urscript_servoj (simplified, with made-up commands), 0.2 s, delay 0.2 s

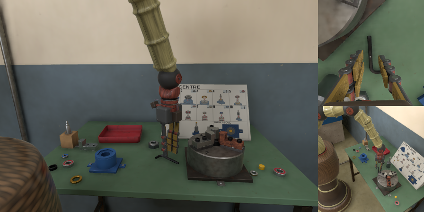R joints 25 38 31 83 0 28 95, 572 -256 801, 0 0 -100, -86 51 0, 30. Torso joints 274. Base. Camera -81 -373 1168, 93 22 -28, 23 -97 -1
servoj([0.4444, 0.6587, 0.5408, 1.4424, 0.0049, 0.4973, 1.6627])
rq_move(196)
set_torso([0.274])
set_base([0.000, 0.000, 0.0000])

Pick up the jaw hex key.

servoj([0.4424, 0.7042, 0.5551, 1.4168, 0.0069, 0.4593, 1.6623])
rq_move(218)
